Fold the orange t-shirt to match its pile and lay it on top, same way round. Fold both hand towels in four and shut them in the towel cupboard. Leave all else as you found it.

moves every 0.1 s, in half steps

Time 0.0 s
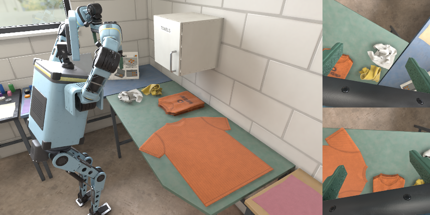C531 R428608552499600501430499572110e438575479 L393592610500600500431500572110e331575635

hold
E502509
E505530
E508550
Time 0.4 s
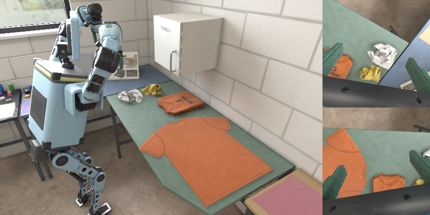C531 R428608552499600501430499572110e438575479 L393592610500600500431500572110e331575635

E509555
E507540
hold
hold
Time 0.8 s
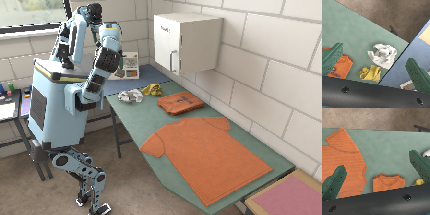C531 R428608552499600501430499572110e438575479 L393592610500600500431500572110e331575635

hold
hold
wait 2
R511508500500514500500 L495510511500486500500
R520516500500528500500 L491520522500470500500
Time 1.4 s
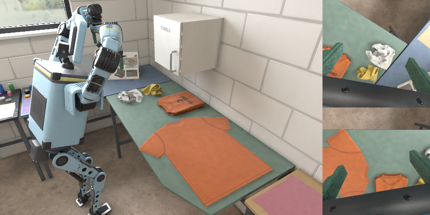C531 R430610552499600501436499577110e438575479 L392593611500600500425499566110e330575636

R523518501500534500500 L490524528500466500500
R523518501500534500500 L490524528500466500500
R524518499500534500500 L488524528500466500500
R524518499501534498500 L489522526500466500500e472502514
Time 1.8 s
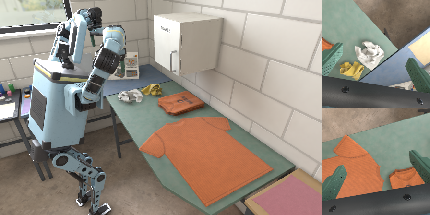C531 R435614552499600501458499591110e438575477 L390599618500600500410500545110e325576640

R522518500501534498500 L490522528500466500500e474500511
R522518500500534500500e509508499 L491524527500466500500
R523518501500534500500e520514500 L488524528500466500500e482514521
R526520500500534500500e513510499 L490522528500466500500e486520527
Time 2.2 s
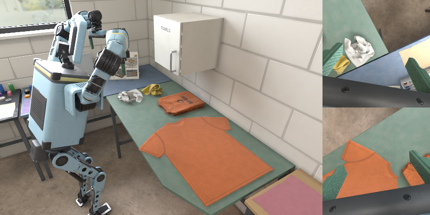C531 R440618552499600501483499599110e439577477 L388604624500600500402500520110e320577643

R524518499500534500500e503502497 L490524528500466500500
R522518499500534500500e503502499 L488524528500466500500
R522518500501534498500e511508500 L487522525500468500500e485516520
R523520501500534500500e517514501 L489524526500468500500e491524527
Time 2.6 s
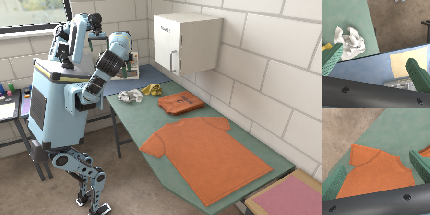C531 R445622552500600501510499600110e441578477 L385609629500600500400500494110e316581648

R523518501500532500500e513510501 L493524527500466500500
R523518501500532500500 L493522527500466500500
R522518499500534500500 L488522528500466500500
R522518499501534498500 L486522527500466500500
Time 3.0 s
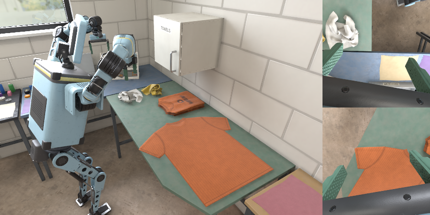C531 R450626553499600501535500594110e443579477 L383614636500600500405500468110e312584652

R523518501499534497500e508506501 L488524528500466500500e484516517
R523518501500534500500e518514503 L491524527500468500500e489522521
R523520501500534500500e514512502 L490524528500468500500
R524518499500532500500 L491522527500466500500
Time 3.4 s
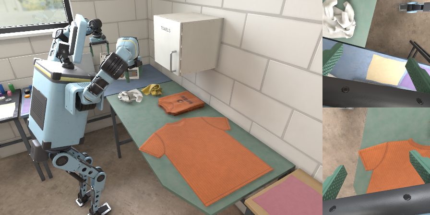C531 R456630553500600500558500581110e445581477 L381619642500600500417500445110e309587655

R522518499500532500500 L489522526500466500500
R522518500501534498495e506506502 L489524526500466500495
R518520503503534499500e507508499 L490526524499466497500e480520516
R513522505506534501495 L489528521501466494491e478528521
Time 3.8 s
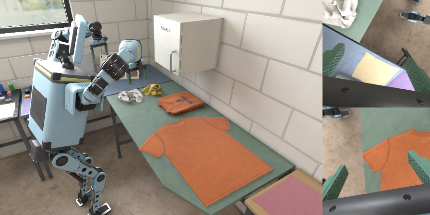C531 R460634553500600502577499564100e446582477 L378625647501600500434501425100e305591658

R509522504507532499500 L488530519501468492500e474526520
R509522504507532499495 L488530519501468494495e475526518
R511522505509534499500 L488528519499466493500e474524515
R512522503509534499495 L490532519499466493495e474528515
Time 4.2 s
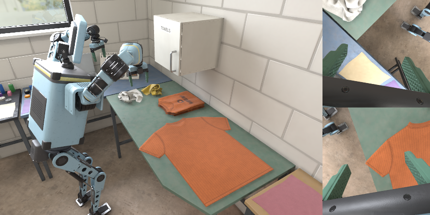C531 R462639554501600507589496544095e446583476 L376631651506600501453504412096e299596662

R512522503507532499500 L490530519501468494500e475526513
R511522505506532501495 L490530519501466494495e475528513
R511520505508534501500 L488528519501466494500e474524511
R512524503507534499495 L488530519499468493495e476528511
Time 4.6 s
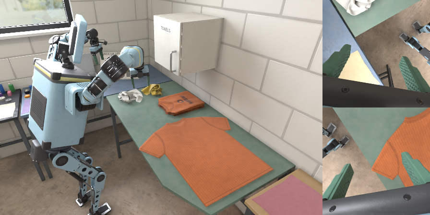C531 R465644555503599512598495516080e446583474 L373638656512599504480506402081e294602665

R512522503507532499500 L490528519499468491500e475526509
R511522505509532499495 L489530521501466494495e475524507
R512522503509534499500e505508493 L487530521501466494500e477528508
R512520503507534499495e512514492 L488530519501466494495e478532510
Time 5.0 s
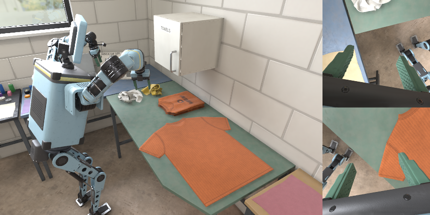C531 R467649556508598516599494490070e446583473 L371645660516598507506506400071e288608667

R512522503506534501500e510510498 L490530519501466494500
R511524505506532501495 L489530521499468493495
R512522503507532499500 L487530521499468491500
R512520503507534499495 L487530521501466492495
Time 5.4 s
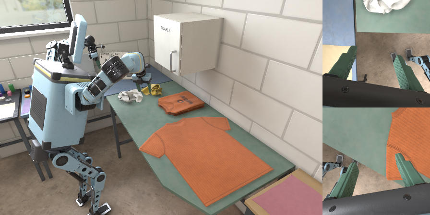C531 R470654557512597519594495465060e447584473 L368651665520597512532505405061e283614668

R510522502509534499500e504502502 L487528521501466494500
R512522503509534499495e512512498 L487530521501466494495
R514522504506532501500e508508501 L489530521499466493500
R512522503506532501495e507506505 L487530521499468493495
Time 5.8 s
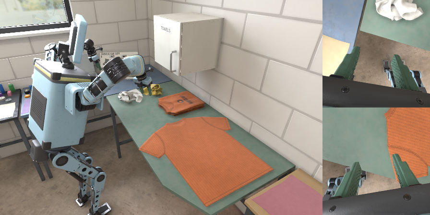C531 R473659557517596520582498442050e448585474 L365658669521596516556502417051e279618668

R512522503507534499500e504502506 L487528521501468494500
R510520502507532499500e507502505 L488526519501468494500
R506512501504518500500e506504502 L493518510500480496500
L498506504
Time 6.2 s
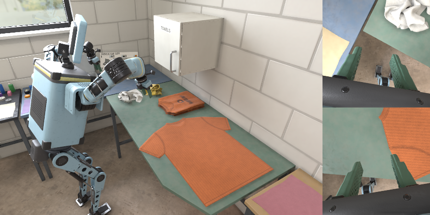C531 R475663558521596521570500428050e449586475 L363663673521596520570500428051e275621667

hold
R500500500500500500500
E498502
E481515
E451537
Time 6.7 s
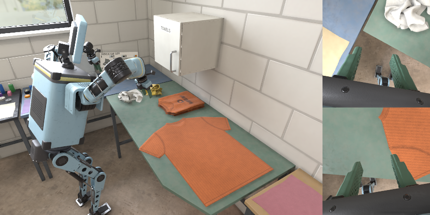C531 R475663558521596521570500428050e449586475 L363663673521596520570500428051e275621667

E418563
E396580
E391584
E405573
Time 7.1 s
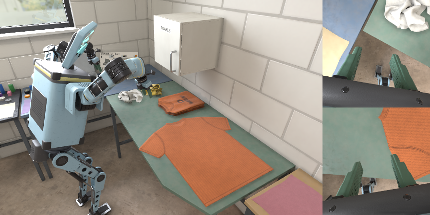C531 R475663558521596521570500428050e449586475 L363663673521596520570500428051e275621667

E437549
hold
hold
hold
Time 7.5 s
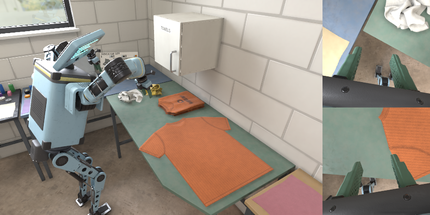C531 R475663558521596521570500428050e449586475 L363663673521596520570500428051e275621667

hold
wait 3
B500499500
B500497499
R500500500 B500495499
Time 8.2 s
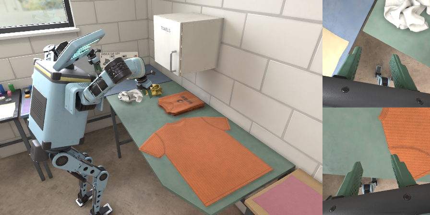C531 R475663557521596521570500428050e449586474 L364663672521596520569500428051e276621667

B500492498
B500490497
B500488497
B500485496
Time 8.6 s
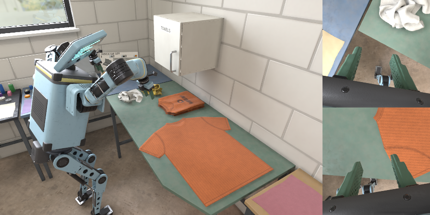C531 R479663553521596520569500428050e452586471 L368663668522596520569500428051e280621664

B500483496
B500481495
B500479495
B500477494
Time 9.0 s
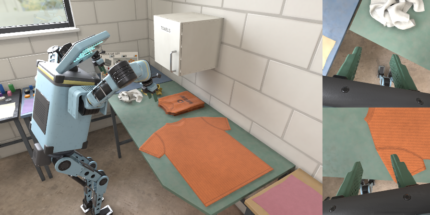C531 R485663544522596520568500427050e457586463 L377663662522596520568500426051e287621659

B500476494
B501474493
B501472493
L500500500 B500470492
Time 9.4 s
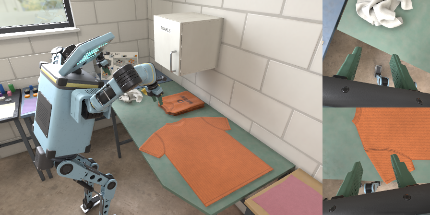C531 R493663533522596520566500425050e463586453 L388663653522596519566500425051e298621652

B500468492
B500467492
B500466491
B500465491
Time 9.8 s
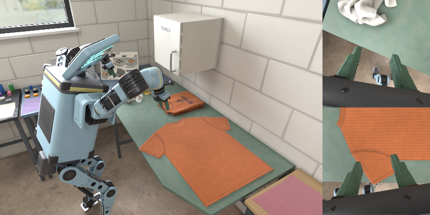C531 R504663518522596519564500423050e471586439 L401663640523596519564500423051e311621643

B500464491
B500463490
B500462490
B500461490
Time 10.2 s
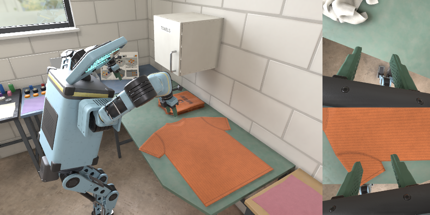C531 R514663501523596518562500421050e479586423 L415663626523596518562500421051e326621632

B500461490
B500460490
B500460490
B500461490
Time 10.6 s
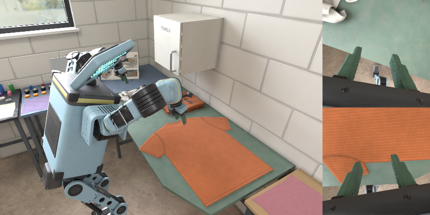C531 R524663485523596518560500420050e488586406 L429663613524596517560500420051e341621619

B500461490
B500461490
B500461490
B500461490
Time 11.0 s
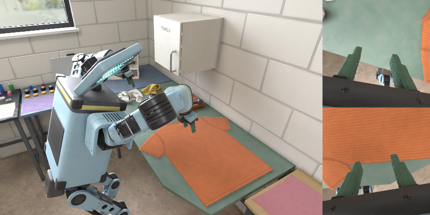C531 R536663464524596517557500418050e496586389 L445663596524596517557500418051e355621607

B500462490
B500463491
B500464491
B500464491
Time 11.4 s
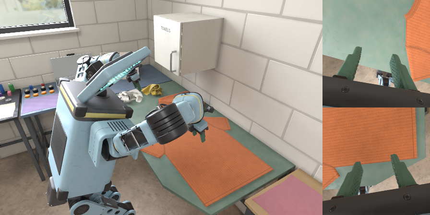C531 R545663447525596516555500416050e503586372 L458663581525596516554500416051e369621594

B500466491
B500468491
B500469492
B500470493
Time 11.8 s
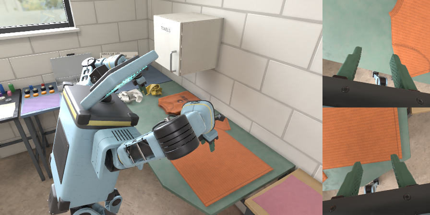C531 R552663431525596516552500415050e508586358 L468663567525596515552500415051e380621583

B501472493
B501473493
B500475494
B500477494
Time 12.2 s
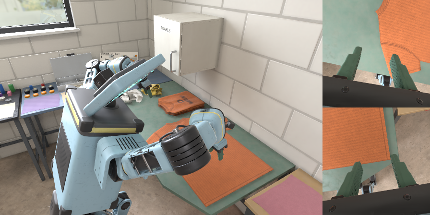C531 R558663419525596515551500414050e513586346 L477663557525596515551500414051e390621573

B500480494
B500482495
B500483496
B500486497
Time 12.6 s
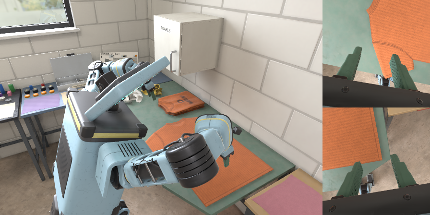C531 R562663410525596515549500413050e516586337 L483663549526596514549500413051e396621567

B500488497
B500490497
B500493498
B500495499
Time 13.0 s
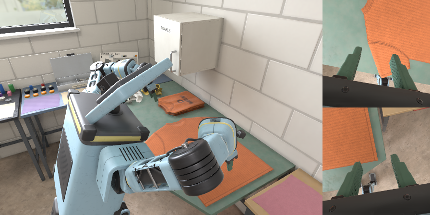C531 R564663406526596515549500413050e517586332 L486662545526596514549500413051e399621563

hold
hold
hold
E502500
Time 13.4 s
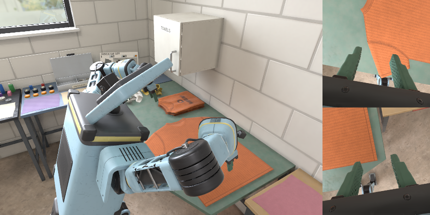C531 R564663405526596514549500413050e518586332 L486663545526596514549500413051e400621563

E516499
E544497
E578496
E608494
